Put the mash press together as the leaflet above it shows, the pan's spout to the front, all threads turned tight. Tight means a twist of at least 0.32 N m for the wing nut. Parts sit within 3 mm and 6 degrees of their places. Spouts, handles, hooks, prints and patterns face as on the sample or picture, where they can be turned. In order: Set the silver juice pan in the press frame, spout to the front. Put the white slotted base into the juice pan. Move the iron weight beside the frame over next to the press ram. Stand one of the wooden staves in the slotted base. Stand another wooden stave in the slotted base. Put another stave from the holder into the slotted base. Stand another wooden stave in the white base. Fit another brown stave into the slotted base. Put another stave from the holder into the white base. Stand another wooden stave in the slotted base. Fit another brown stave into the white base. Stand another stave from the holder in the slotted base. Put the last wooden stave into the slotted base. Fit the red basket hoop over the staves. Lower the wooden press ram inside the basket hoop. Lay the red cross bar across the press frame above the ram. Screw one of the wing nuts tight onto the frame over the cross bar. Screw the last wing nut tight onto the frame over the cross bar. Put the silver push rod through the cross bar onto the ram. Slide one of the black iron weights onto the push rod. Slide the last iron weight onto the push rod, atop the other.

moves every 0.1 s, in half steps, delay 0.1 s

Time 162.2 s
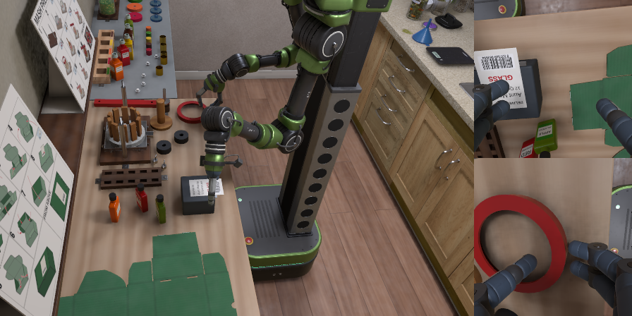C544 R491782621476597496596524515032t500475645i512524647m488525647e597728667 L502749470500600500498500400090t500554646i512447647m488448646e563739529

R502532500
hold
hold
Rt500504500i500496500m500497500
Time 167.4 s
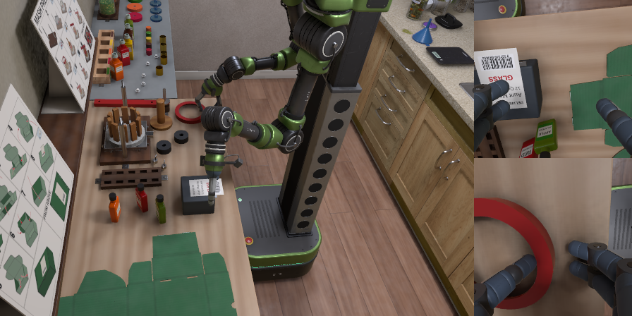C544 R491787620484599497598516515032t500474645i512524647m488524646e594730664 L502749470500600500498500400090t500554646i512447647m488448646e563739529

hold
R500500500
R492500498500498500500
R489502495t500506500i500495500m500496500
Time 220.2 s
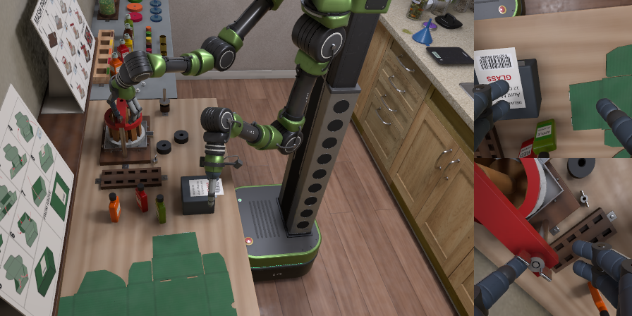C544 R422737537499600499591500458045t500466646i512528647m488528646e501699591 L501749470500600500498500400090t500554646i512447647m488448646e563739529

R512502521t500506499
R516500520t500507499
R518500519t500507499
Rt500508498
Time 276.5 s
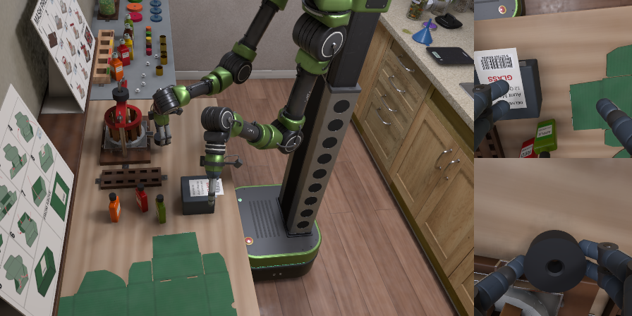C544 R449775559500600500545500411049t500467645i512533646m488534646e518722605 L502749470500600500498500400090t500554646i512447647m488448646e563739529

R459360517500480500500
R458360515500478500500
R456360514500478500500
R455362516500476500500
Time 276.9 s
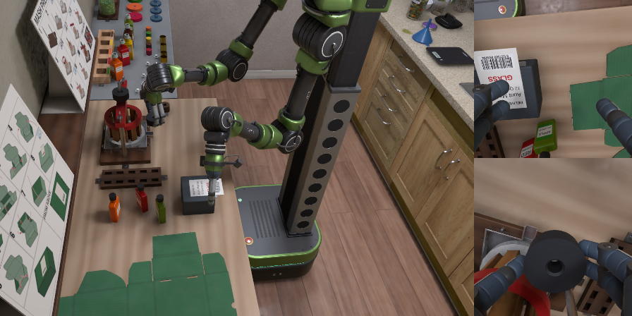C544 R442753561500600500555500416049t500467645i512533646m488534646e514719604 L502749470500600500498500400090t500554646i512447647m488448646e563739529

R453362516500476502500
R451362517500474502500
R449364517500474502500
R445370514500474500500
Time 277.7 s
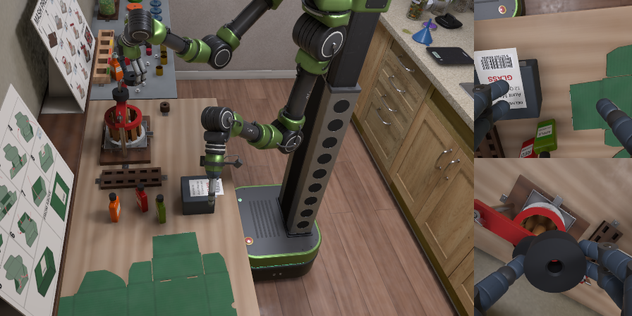C544 R423713565500600500576500435049t500467645i512533646m488534646e497703599 L502749470500600500498500400090t500554646i512447647m488448646e563739529

R435510514498486500500
R457518511
R478512505500496502500
R495500503500498502500
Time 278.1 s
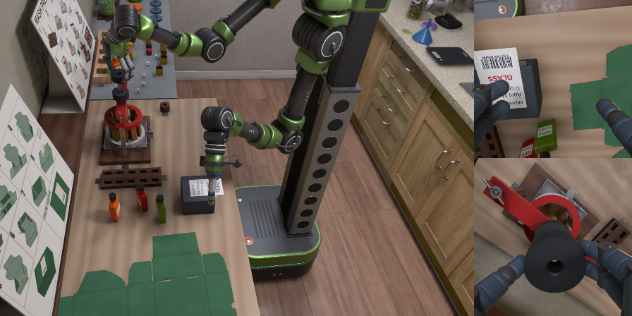C544 R413714567501600499580498440049t500467645i512533646m488534646e491697600 L501749470500600500498500400090t500554646i512447647m488448646e563739529

hold
hold
hold
hold
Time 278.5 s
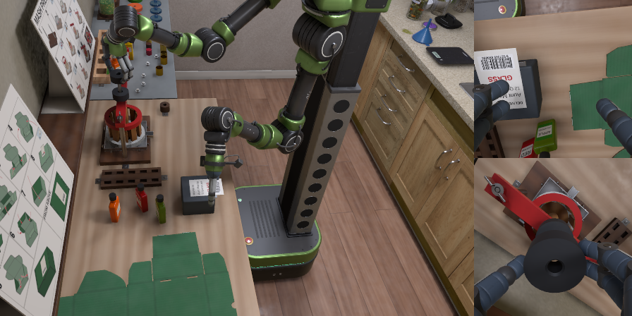C544 R413715567501600499581499441049t500467645i512533646m488534646e491697601 L502749470500600500498500400090t500554646i512447647m488448646e563739529

R501502502
R502508500
R502512500
R504516501
R503526503
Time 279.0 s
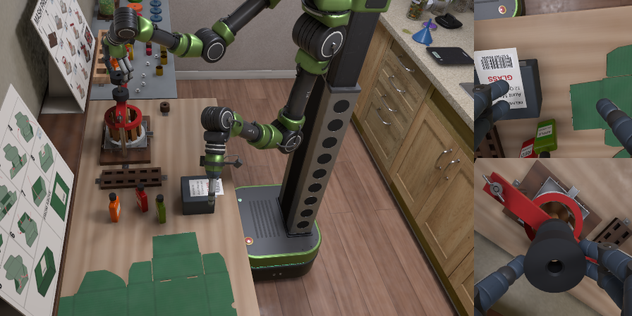C544 R413716567501600499581499441049t500467645i512533646m488534646e491697601 L502749470500600500498500400090t500554646i512447647m488448646e563739529

R503536503
R503540503
R503536503
R503530503
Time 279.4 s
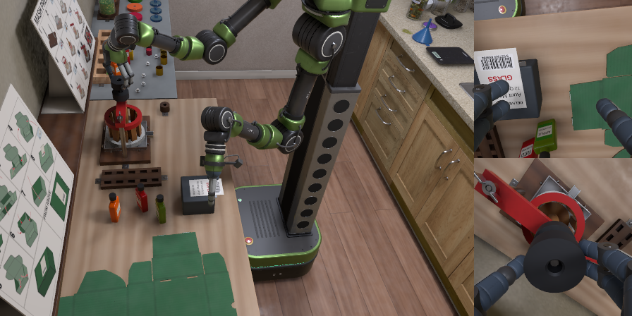C544 R413722567501600499581499441049t500467645i512533646m488534646e493700602 L502749470500600500498500400090t500554646i512447647m488448646e563739529

R503524503
hold
R502504502
hold
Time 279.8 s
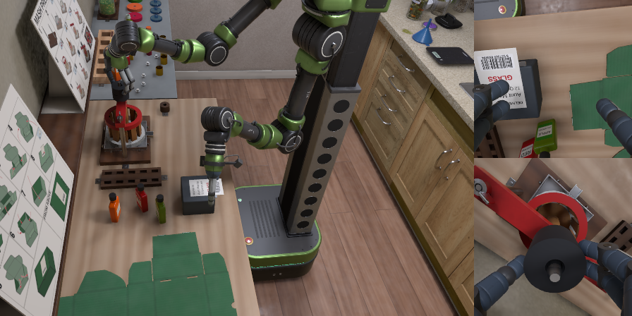C544 R413727567501600499581499441049t500467645i512533646m488534646e494702602 L502749470500600500498500400090t500554646i512447647m488448646e563739529

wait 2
R501498504t500511498i500491498m500490498
Rt500499500i500499500m500499500
Rt500499500i500501500m500501500
R503496503t500498500i500503500m500503500
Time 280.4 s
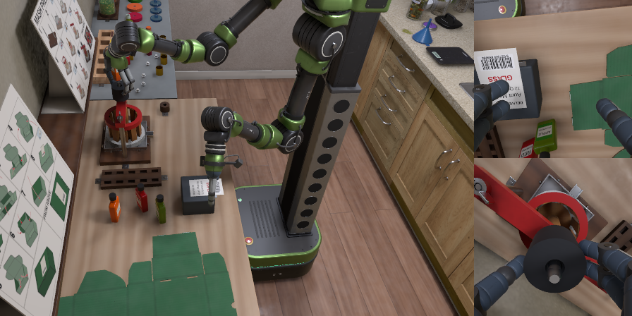C544 R413727567500600499581499441051t500466645i512534646m488535646e494702602 L502749470500600500498500400090t500554646i512447647m488448646e563739529

Rt500497500i500504500m500504500
R503490503t500492500i500508500m500508500
R500474500i500506500m500506500
R500456500t500496500i500503500m500502500
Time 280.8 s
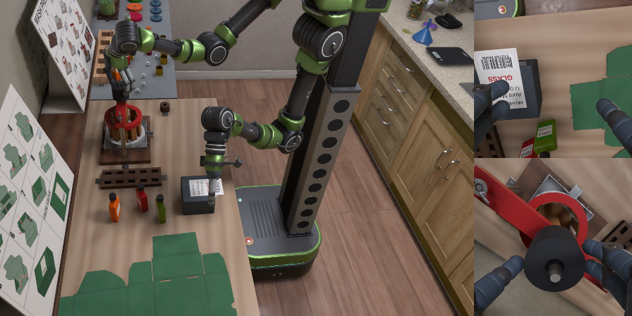C544 R413726567500600499581499441063t500460645i512540647m488540647e494702602 L502749470500600500498500400090t500554646i512447647m488448646e563739529

R505444503t500491500i500509500m500508500
R515444514t500483500i500517500m500516500
R535454537500498502500t500480500i500520500m500520500
R556470560
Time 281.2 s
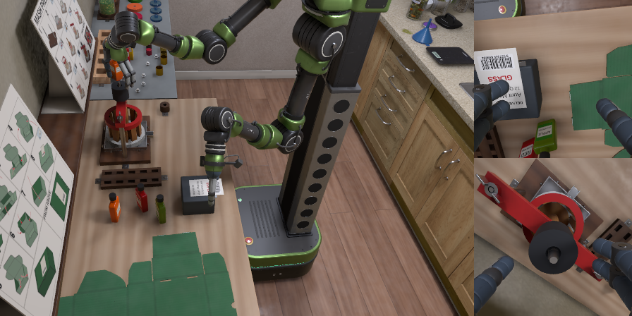C544 R414718567500600499581499441088t500446645i512552647m488552647e492699601 L502749470500600500498500400090t500554646i512447647m488448646e563739529

R577484583501498504500t500493500
R589492596501498504500
R595496604501498504500
R595500604501498504500
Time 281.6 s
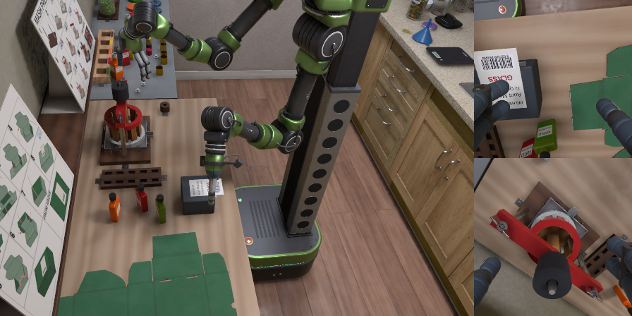C544 R425715580497600499582501442109t500436645i512562647m488562647e498709607 L502749470500600500498500400090t500554646i512447647m488448646e563739529

R585504594501498504500
R570506578
R544506551
hold
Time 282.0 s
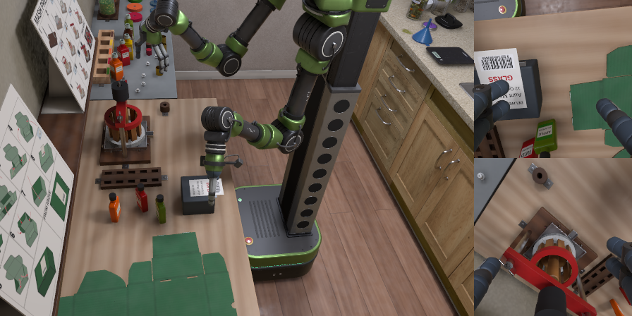C544 R438716594495600499582504443109t500436645i512562647m488563647e508721616 L502749470500600500498500400090t500554646i512447647m488448646e563739529

hold
R503498503
hold
hold
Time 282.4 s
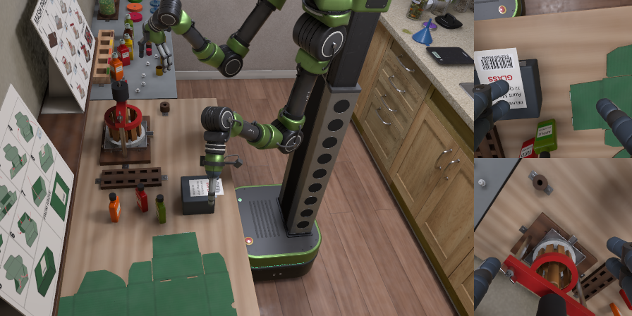C544 R440716596495600499582504443109t500436645i512562647m488563647e509722617 L502749470500600500498500400090t500554646i512447647m488448646e563739529

hold
hold
R502500502
hold
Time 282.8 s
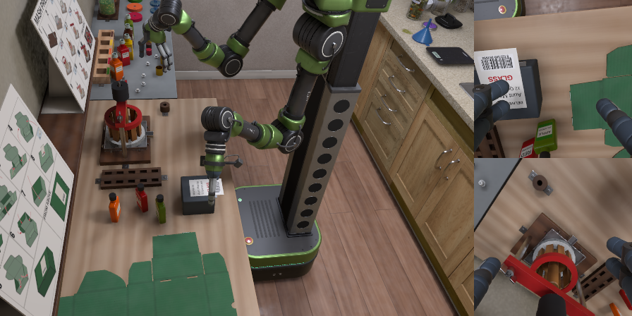C544 R440716596495600499582504443109t500436645i512562647m488563647e509722617 L502749470500600500498500400090t500554646i512447647m488448646e563739529

hold
hold
hold
hold
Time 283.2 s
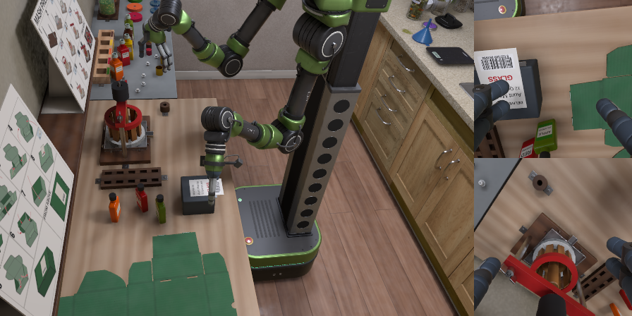C544 R440716596495600499582504443109t500436645i512562647m488563647e509722617 L502749470500600500498500400090t500554646i512447647m488448646e563739529

done
